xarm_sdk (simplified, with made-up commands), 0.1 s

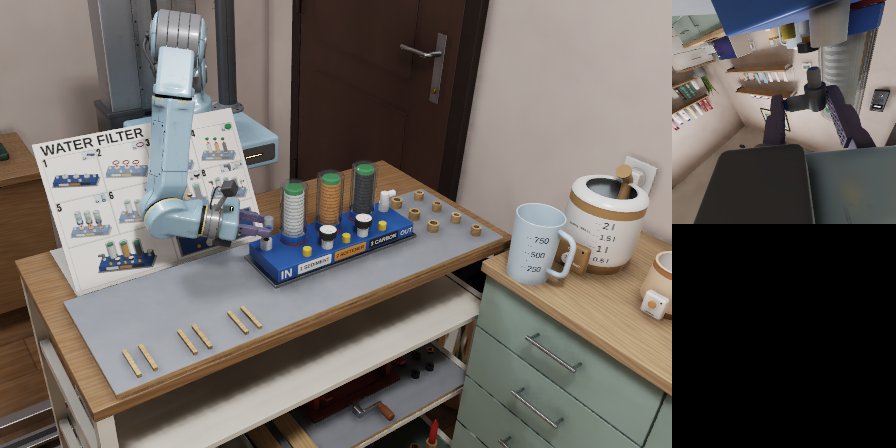R 599 -74 918, 48 85 -22, -87 49 0, 41. Base. Camera 1548 -616 1584, -69 52 -51, 58 81 5
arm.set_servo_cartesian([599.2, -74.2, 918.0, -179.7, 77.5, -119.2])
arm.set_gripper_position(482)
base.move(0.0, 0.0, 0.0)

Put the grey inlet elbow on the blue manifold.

arm.set_servo_cartesian([597.3, -73.3, 916.0, -179.8, 77.5, -119.3])
arm.set_gripper_position(371)
base.move(0.0, 0.1, 0.0)
